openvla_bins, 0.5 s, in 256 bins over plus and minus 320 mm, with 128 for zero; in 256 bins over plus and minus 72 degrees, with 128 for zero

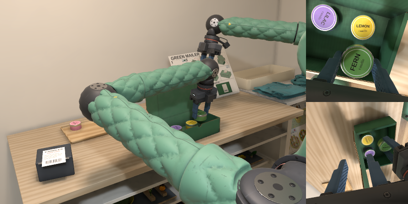R 240 -154 1362, -22 97 12, 52 22 -82, 35. L 206 51 1266, -6 87 48, 84 -22 50, 54. Base. Camera 566, -5 -94 -33

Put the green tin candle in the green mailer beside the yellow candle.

128 128 128 128 128 128 82 130 150 135 128 128 128 112 128 128 128
